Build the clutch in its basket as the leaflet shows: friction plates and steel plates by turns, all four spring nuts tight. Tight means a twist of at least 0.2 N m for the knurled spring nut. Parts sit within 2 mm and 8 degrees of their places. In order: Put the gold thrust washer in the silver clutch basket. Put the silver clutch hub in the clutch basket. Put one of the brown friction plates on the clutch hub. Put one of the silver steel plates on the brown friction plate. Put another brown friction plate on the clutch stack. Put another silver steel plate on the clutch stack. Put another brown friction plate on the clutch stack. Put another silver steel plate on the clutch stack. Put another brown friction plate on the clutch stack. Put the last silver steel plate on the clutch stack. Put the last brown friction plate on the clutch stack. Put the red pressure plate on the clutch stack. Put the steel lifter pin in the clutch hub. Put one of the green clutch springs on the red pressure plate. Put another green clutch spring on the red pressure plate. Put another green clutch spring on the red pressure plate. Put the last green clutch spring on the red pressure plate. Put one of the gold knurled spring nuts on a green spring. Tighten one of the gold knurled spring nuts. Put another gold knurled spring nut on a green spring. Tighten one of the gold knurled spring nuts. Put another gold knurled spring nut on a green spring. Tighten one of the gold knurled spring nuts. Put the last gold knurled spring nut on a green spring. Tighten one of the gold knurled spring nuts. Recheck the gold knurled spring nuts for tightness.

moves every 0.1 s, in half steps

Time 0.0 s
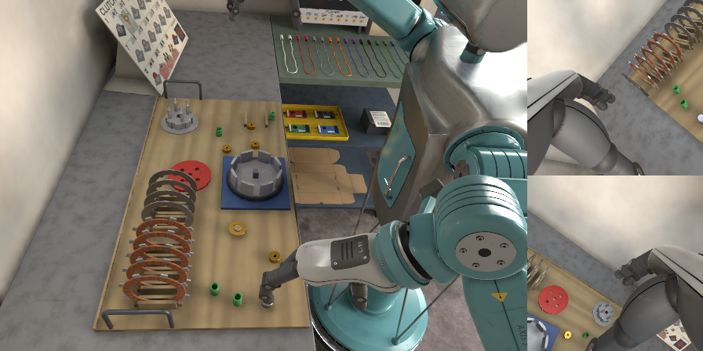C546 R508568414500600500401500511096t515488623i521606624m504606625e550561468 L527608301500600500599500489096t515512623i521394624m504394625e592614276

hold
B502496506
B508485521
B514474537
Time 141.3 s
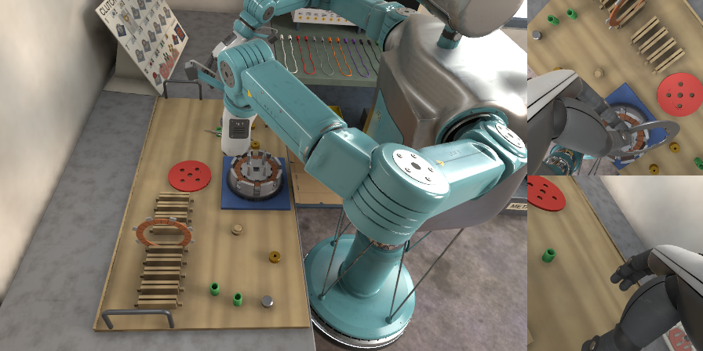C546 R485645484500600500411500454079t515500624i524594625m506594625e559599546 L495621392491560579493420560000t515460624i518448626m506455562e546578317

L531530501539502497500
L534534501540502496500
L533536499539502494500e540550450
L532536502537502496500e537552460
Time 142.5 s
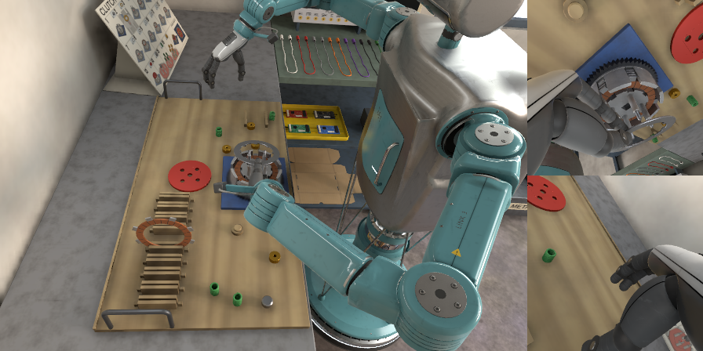C546 R485645484500600500411500454079t515500624i524594625m506594625e559599546 L510644394495496600488401495000t516461624i518448625m506455562e564609298

L500510500
L500502500
hold
hold
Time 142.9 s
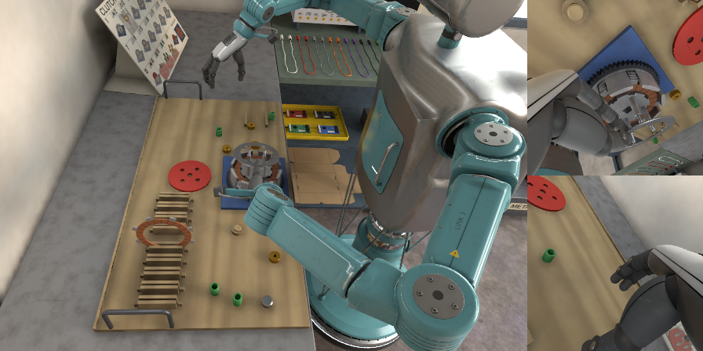C546 R485645484500600500411500454079t515500624i524594625m506594625e559599546 L510645394494496600487401495000t516461624i518448625m506455562e564610298

L500504500
L500510500502500499500
L502520499500502497500
L503524500500502497500t503489496i500509497
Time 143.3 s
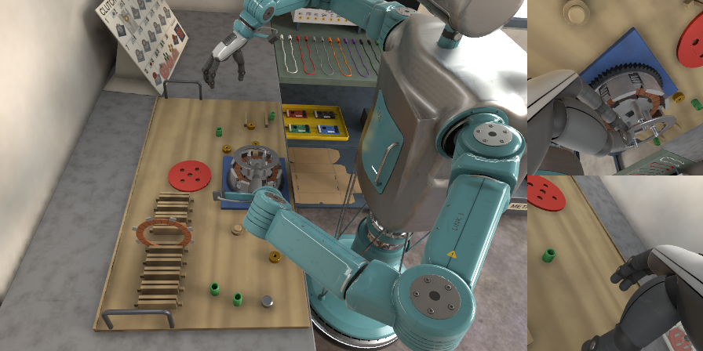C546 R485645484500600500411500454079t515500624i524594625m506594625e559599546 L510648394495495600486401495000t516461624i518448625m506455562e564611298

L503522500500502497500
L502518499500500497500
L502514499
L500512500
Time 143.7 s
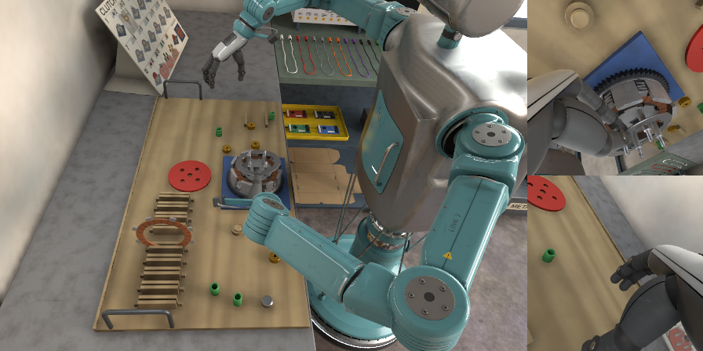C546 R485645484500600500411500454079t515500624i524594625m506594625e559599546 L510652394495495600485401495000t516461624i516448626m506455562e564612299

L500514500
L500516500
L500514500
L500512500
